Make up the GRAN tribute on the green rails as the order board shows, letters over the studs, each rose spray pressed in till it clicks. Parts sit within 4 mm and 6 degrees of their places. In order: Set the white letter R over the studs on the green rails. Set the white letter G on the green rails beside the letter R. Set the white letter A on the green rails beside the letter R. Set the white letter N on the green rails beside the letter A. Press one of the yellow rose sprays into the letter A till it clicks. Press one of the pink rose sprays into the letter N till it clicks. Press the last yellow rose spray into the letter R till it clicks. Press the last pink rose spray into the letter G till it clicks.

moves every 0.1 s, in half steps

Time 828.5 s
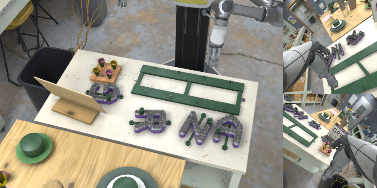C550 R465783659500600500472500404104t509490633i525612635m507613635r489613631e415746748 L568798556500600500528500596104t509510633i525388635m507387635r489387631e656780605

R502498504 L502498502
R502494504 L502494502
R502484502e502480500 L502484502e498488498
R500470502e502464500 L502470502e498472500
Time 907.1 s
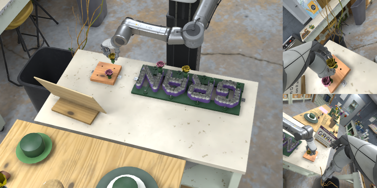C550 R436750642500600500461500408104t509490633i525612635m507613635r489613631e398713737 L442834602500600499580500440036t514476634i525423635m506423635r489455563e548782576

L528390493t501477494e519444472
L562408484t501477494r500499498e553452463
L595438476t501477494
L617470467t501477494r500499499
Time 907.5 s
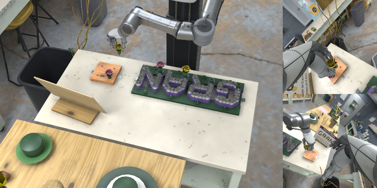C550 R436750642500600500461500408104t509490633i525612635m507613635r489613631e398713737 L455817598499600499580500439036t514476634i525423635m506423635r489454560e558772568

L629494465t501477494
L631502465t501477494
L629502465t501476494
L627502465t501476494
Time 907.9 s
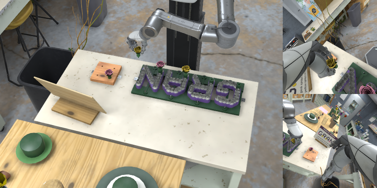C550 R436750642500600500461500408104t509490633i525612635m507613635r489613631e398714737 L482817590499600499580501440036t514476634i525423635m506423635r489454560e584773564

L629500465t501477494m501511497
L629502465t501476494
L629502463t501476494e622476517
L629502465t501477494
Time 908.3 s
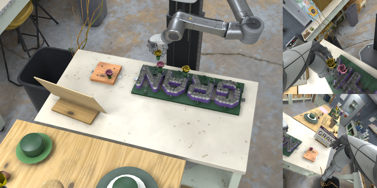C550 R436750642500600500461500408104t509490633i525612635m507613635r489613631e397714737 L508817583499600499580500439037t514476634i525423635m507423635r489454560e611770566

L629502465t500477494
L629500465502500498500t500477494
L629500465t500477494
L629502465t500477494
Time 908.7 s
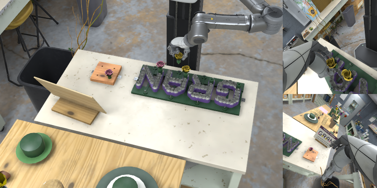C550 R436750642500600500461500408104t509490633i525612635m507613635r489613631e397714737 L534817575499600500580501440037t514476634i525423635m507423635r489454560e635763574

L627502463t500477494
L629502463t500477494e579454556
L627504465t500477494e571448556
L623512465t500477494
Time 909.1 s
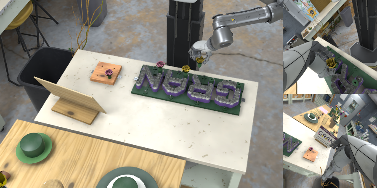C550 R436750642500600500461500408104t509490633i525612635m507613635r489613631e397714737 L560817568499600500580501440037t514476634i525423635m507423635r489454560e654753587

L605530471t500477494
L576552480t500477494
L546562489t500477494
L520554496t500477494
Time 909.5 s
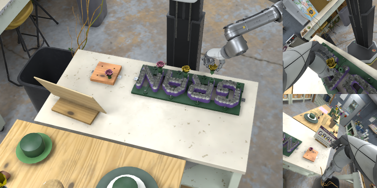C550 R436750642500600500461500408104t509490633i525612635m507613635r489613631e398714737 L574828564499600500580501440037t514476634i525423635m507423635r489454560e660752593

L506534500t500477494
L502514502t500477494
Lt500477494
Lt500477494
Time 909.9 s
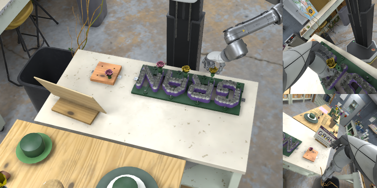C550 R436750642500600500461500408104t509490633i525612635m507613635r489613631e398714737 L574831564500600500580500440037t514476634i525423635m507423635r489454560e660755593

L500498502t500477494
Lt500477493m499512496
Lt500477493
L498500502t500477494
Lt500477494
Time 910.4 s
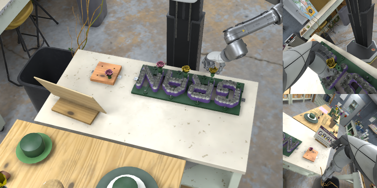C550 R436750641500600500461500408104t509490633i525612635m507613635r489613631e398714737 L574831564500600500580500440036t514475634i525423635m506423635r489454560e660755593

Lt500477494
Lt500477494
Lt500477494
L500500502t500477494
L500506502t500477494
L500514502t500477494
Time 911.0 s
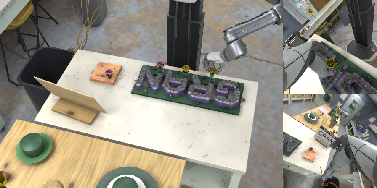C550 R436750642500600500461500408104t509490633i525612635m507613635r489613631e398714737 L574832564500600500580500440036t514476634i525423635m506423635r489454560e660755593

L500518502t500477494
L500518502t500477494
L502516502t500477494
L502514504t500477494
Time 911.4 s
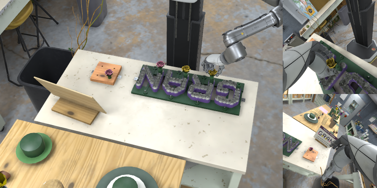C550 R436750642500600500461500408104t509490633i525612635m507613635r489613631e398714737 L574836563500600500580500440036t514476634i525423635m506423635r489454560e659758593

L500508504t500477494
Lt499477494
Lt499477494
Lt499477494
Lt499477494
Lt499476494
Lt499476494
L502498504t499476494
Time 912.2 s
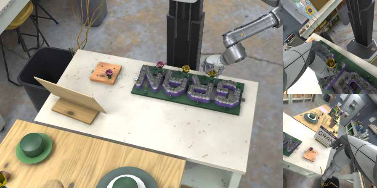C550 R436750642500600500461500408104t509490633i525612635m507613635r489613631e398714737 L574837564500600500580500440037t514476634i525423635m506423635r489454560e659758593

Lt499476494
Lt499476494
L500498502t499476494
Lt499476494
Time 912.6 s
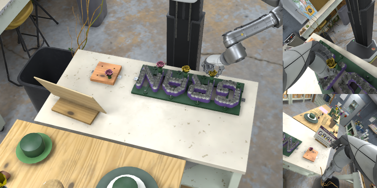C550 R436750642500600500461500408104t509490633i525612635m507613635r489613631e398714737 L574837564500600500580500440036t514476634i525423635m506423635r489454560e659758593

L500502502t501466488i498517496m500517494
L500508502t501463486i498519495m500518493
L500516502t502461486i498520495m500519493
L500520502t501462486m500520493
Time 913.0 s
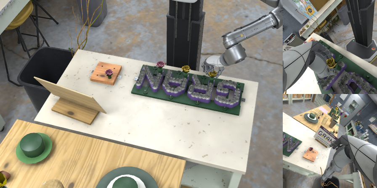C550 R436750642500600500461500408104t509490633i525612635m507613635r489613631e398714737 L574839564500600500580500440035t514475634i526423635m507423635r489454560e659759593

L500522502t501462486
L502532502t504461485i497520494m499519493
L502534502t504461485
Lt504461486
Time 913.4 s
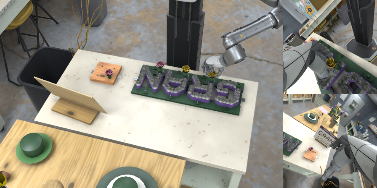C550 R436750643500600500461500408104t509490633i525612635m507613635r489613631e398713737 L574839564500600499580500440035t514476633i526425635m507424634r489454560e659760592

Lt504461486i497519495
Lt504460486
Lt504460486
L502522502t502479495i498510498m500509498
L502506502t500501500i500501500m500501500
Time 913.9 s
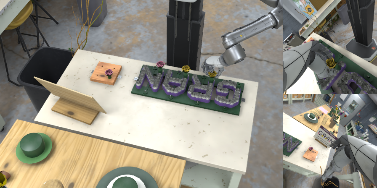C550 R436750642500600500461500408104t509490633i525612635m507613635r489613631e398713737 L574839564500600499580500440036t514477633i526425635m507424634r489454560e659760592

L502498500i500499500m500499500
L502498500
Lt500499500i500499500m500499500
L502496504t500500499i500499500
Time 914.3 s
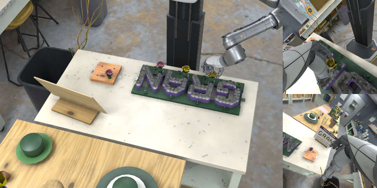C550 R436750641500600500461500408104t509490633i525612635m507613635r489613631e398714737 L574839564500600500580500440040t514479633i527423635m507422634r489454560e659760593

L502488504t499504500i500495500m500496500r500500501
L500476502t499507500i499491500m500491500r500502505
L492460502t499506501i499493501m500492501r500503507e496480494
L476448507t500502501m500496501r500503507e494476490
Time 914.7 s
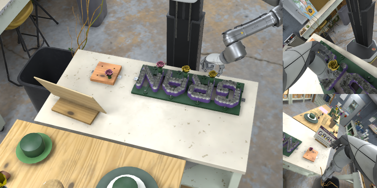C550 R436750642500600500461500408104t509490633i525612635m507613635r489613631e398714737 L573833564500600500580500440055t513485634i526414635m507414635r489456566e659757593

L444450511r500501506
L406468516m500501500
L378484519
L366494521r500500501
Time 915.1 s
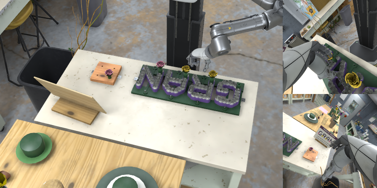C550 R436750642500600500461500408104t509490633i525612635m507613635r489613631e398713737 L552827567500600500580500439054t513484634i526414636m507414635r489457571e651760585

L366498521e406544438
L367498523
L367498523
L367498525
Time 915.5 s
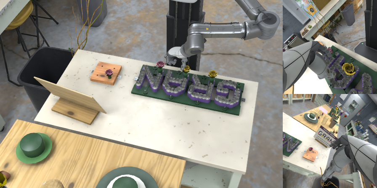C550 R436750642500600500461500408104t509490633i525612635m507613635r489613631e398714737 L524827571501600501580500439054t513484634i526414636m507414635r489457571e630769573

L367498523
L368500521
L366500521
L366500521e370516483
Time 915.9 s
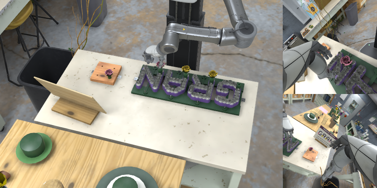C550 R436750642500600500461500408104t509490633i525612635m507613635r489613631e398714737 L496827575501600501580500439054t513484634i526414636m507414635r489457571e604776566

L366498521e372508491
L366498521e368504499
L368500521
L368500521
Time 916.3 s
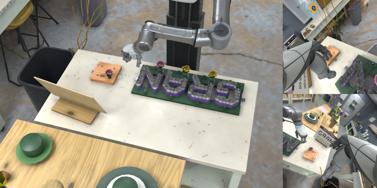C550 R436750642500600500461500408104t509490633i525612635m507613635r489613631e398714737 L468827580501600501580500439054t513484634i526414636m507414635r489457571e577776565

L370502521
L372508521
L386524519
L410544514
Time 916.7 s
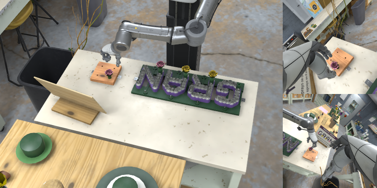C550 R435750642500600500461500408104t509490633i525612635m507613635r489613631e398713737 L442831584501600501579500439054t513484634i526414636m507414635r489457571e550776573

L444554507
L476552503
L496536500e484514514
L502516500
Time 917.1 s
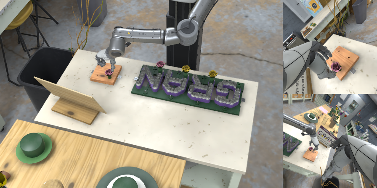C550 R436750642500600500461500408104t509490633i525612635m507613635r489613631e398713737 L436840584500600500580500439054t513484634i526414636m507414635r489457571e541780579

hold
L502500502
hold
hold
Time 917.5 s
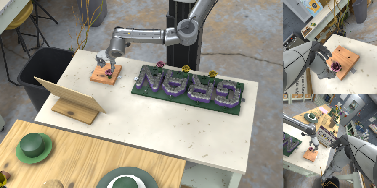C550 R436750642500600500461500408104t509490633i525612635m507613635r489613631e398713737 L436840585500600500580500439054t513484634i526414636m507414635r489457571e541780579

hold
L508498500
hold
hold
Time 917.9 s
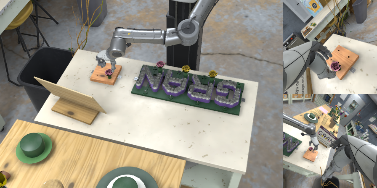C550 R436750642500600500461500408104t509490633i525612635m507613635r489613631e398713737 L437840584500600500580500440054t513484634i526414636m507414635r489457571e541781579

L502496502
hold
L502500502
L504512500
L504526500
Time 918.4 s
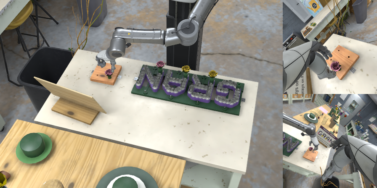C550 R436750642500600500461500408104t509490633i525612635m507613635r489613631e398713737 L436841584500600500580500440054t513484634i526414636m507414635r489457571e541781579

L504532502
L502532502
L502528502
L504522502
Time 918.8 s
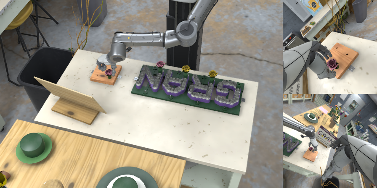C550 R436750642500600500461500408104t509490633i525612635m507613635r489613631e398713737 L436848584500600500580500439054t513484634i526414636m507414635r489457571e540785581

L504512502
hold
hold
hold
Lt501496500i500504500m500503500
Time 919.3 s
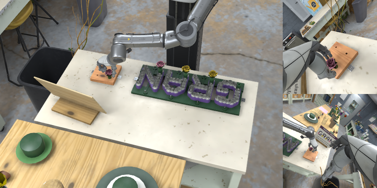C550 R436750642500600500461500408104t509490633i525612635m507613635r489613631e398713737 L436850584500600500580500440054t513484634i526414636m507414635r489457571e540786582

Lt501493500i500507500m500507500
Lt502490500i500510500m500510500
Lt502490500i500506499m500510500
Lt500501500i500507500m500501500
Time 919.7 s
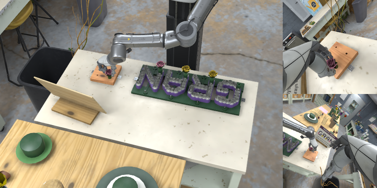C550 R436750642500600500461500408104t509490633i525612635m507613635r489613631e398713737 L436850584500600500580500440039t514478635i526422636m507423636r489457571e540786582

Lt501492498i499505499m500503499r500500499
Lt502482495i499508498m500507497r500500497
Lt502477494i499509497m500509497
L504490502t501483496i499508498m500507498r500500497
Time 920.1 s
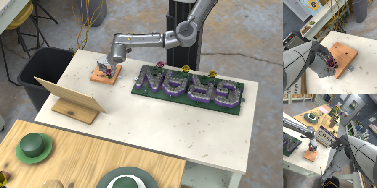C550 R436750642500600500461500408104t509490633i525612635m507613635r489613631e398713737 L436850584500600500580500440037t514476634i526423635m507423635r489457568e540786582

L504474502t501484497i499509498r500500497
L502450500t501484496r500500497
L502428502t501483496m499508497r500500497
L506404502t501482496i498510498r500499497e503448476
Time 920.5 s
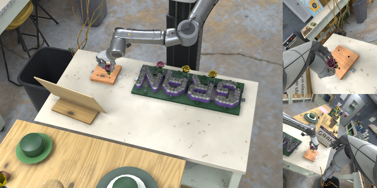C550 R436750642500600500461500408104t509490633i525612635m507613635r489613631e398713737 L436839584500600500580500440037t514476634i526423635m507423635r489457564e541782579

L510384500t501482496r500499497e507436472
R504498502 L536386495t501479495i498511497m500509497e531440463
L576412488t502477494i498512497m500510497r500499498
L612446481t502477494
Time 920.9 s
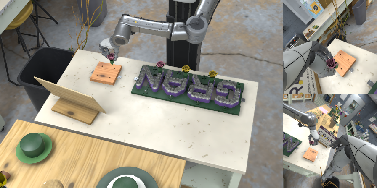C550 R435750642501600500461500408104t509490633i525612635m507613635r489613631e398713737 L446818582499600499580500440037t514476634i526423635m506423635r489455561e550770571

L631478477t502477494r500499499
L635496477t502477494r500498499
L637502477t501477494
L637500477t501477494e628502487
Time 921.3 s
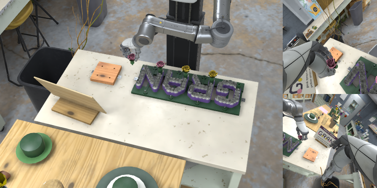C550 R436750642500600500461500408104t509490633i525612635m507613635r489613631e398714737 L474817577499600499580501440037t514476634i526423635m506423635r489453560e577772564

L636500479t501477494e626496495
L635502477t501477494e624492503
L637502477t501477494e624490511
L639502477t501477494e623486519
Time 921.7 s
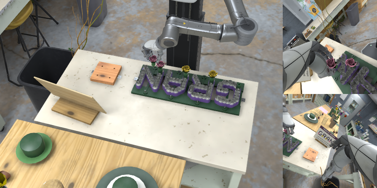C550 R436750642500600500461500408104t509490633i525612635m507613635r489613631e397714737 L502817572499600499580500440037t514476634i526423635m506423635r489453560e604770564

L637500477t501477494
L637500475t501477494
L635502477t501477494
L635502477t501477494
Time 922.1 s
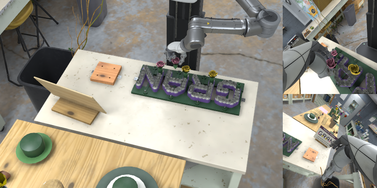C550 R436750642500600500461500408104t509490633i525612635m507613635r489613631e397714737 L530817567499600500580501440037t514476634i526423635m506423635r489453560e629766572

L635500477t501477494
L637500477t501477494e589458554
L637502477t500477494e581452556
L637502477t500477494
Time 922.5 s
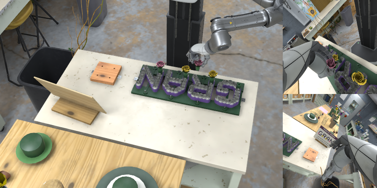C550 R436750642500600500461500408104t509490633i525612635m507613635r489613631e397714737 L557817562499600500580501440037t514476634i526423635m506423635r489453560e650757584

L635500475t500477494
L637500477t500477494
L637500477t500477494
L635504477t500477494
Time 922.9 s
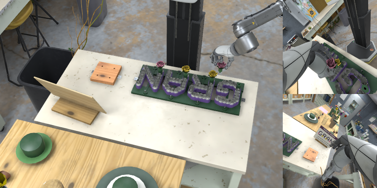C550 R436750642500600500461500408104t509490633i525612635m507613635r489613631e398714737 L585817557499600500580501440036t514476634i526423635m506423635r489453560e663748597

L633510477t500477494
L614526479t500477494e517476526
L584550486t500477494e506500508
L550562493t500477494e502522500
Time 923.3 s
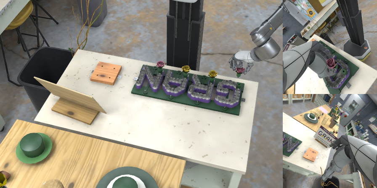C550 R436750642500600500461500408104t509490633i525612635m507613635r489613631e398714737 L606824553499600500580501440036t514476634i526423635m506423635r489453560e667743603

L524558497t500477494
L510538500t500477494
Lt500477494
Lt499477494
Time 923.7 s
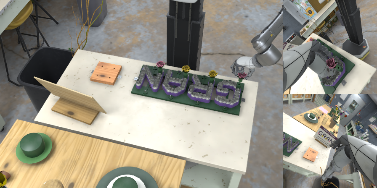C550 R436750641500600500461500408104t509490633i525612635m507613635r489613631e398714737 L608831553500600500580501440036t514476634i526423635m506423635r489453560e667747602

Lt499477494
Lt499477494
Lt499477494
L498500502t499477494
L496500502t499477494
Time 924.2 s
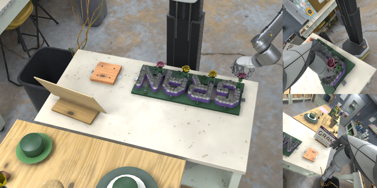C550 R436750641500600500461500408104t509490633i525612635m507613635r489613631e398714737 L608831553500600500580500440037t514476634i526423635m506423635r489453560e667747602

L496498504t499477494
Lt499477494
Lt499477494
Lt499477494
L500500502t499477494
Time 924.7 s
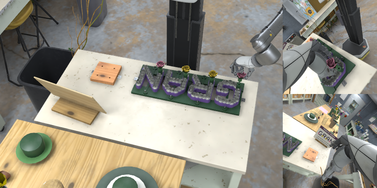C550 R436750642500600500461500408104t509490633i525612635m507613635r489613631e398714737 L608831553500600500580500440037t514476634i526423635m506423635r489453560e667747602

L500506502t499477494
L500514502t498477494
L500518502t498477494
L500518502t498477494
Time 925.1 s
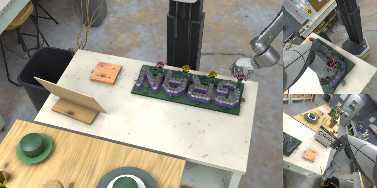C550 R436750641500600500461500408104t509490633i525612635m507613635r489613631e398714737 L608834553500600500580500440037t514476634i526423635m506423635r489453560e667749602

L500516502t498477494
L500514502t498477494m501510497
L500508504t498477494
Lt498477494
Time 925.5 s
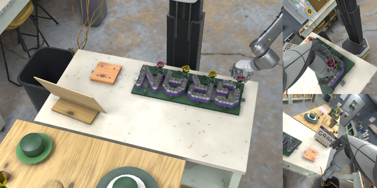C550 R436750641500600500461500408104t509490633i525612635m507613635r489613631e398714737 L608837553500600500580500440037t514476634i526424635m507423635r489453560e667751601

Lt498477494
Lt498477494
L500498502t499472492i498514497m499512496
L500506502t500464487i498519495m499516494
L500512502t501463487m499517494
L500518502t501462486i497521494m500519493
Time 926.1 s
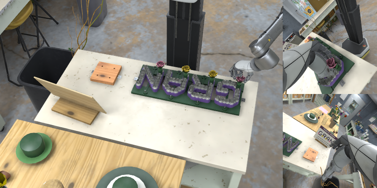C550 R436750642500600500461500408104t509490633i525612635m507613635r489613631e398714737 L608838553500600500580500440036t514475634i526424635m507423635r489453560e667751601

L500520502t501462486
L500526502t501463486
L500534502t504462486m499518494
L502534502t504462486
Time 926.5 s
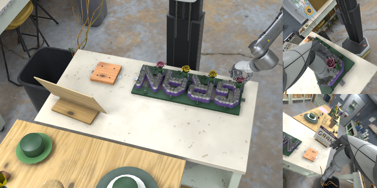C550 R436750643500600500461500408104t509490633i525612635m507613635r489613631e398713737 L607839553500600499580500440035t514476633i526424635m507424634r489453560e666753601

Lt504461486
Lt504461486
Lt504461486
L502528502t503470491i498515496m499513496
L502514502t501490498i499505499m500505499
L502500502t500501500i500499500m501500500
